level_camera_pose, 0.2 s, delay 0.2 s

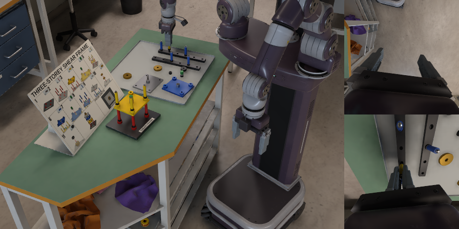R -41 1179 1952, -1 100 0, -26 0 -96, 11. L 227 996 1032, 0 100 0, 71 0 -70, 94. Base. Camera 2031, -1 65 76, 100 2 0
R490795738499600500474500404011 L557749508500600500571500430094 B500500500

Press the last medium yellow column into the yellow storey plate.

R485784723499600500474500404000
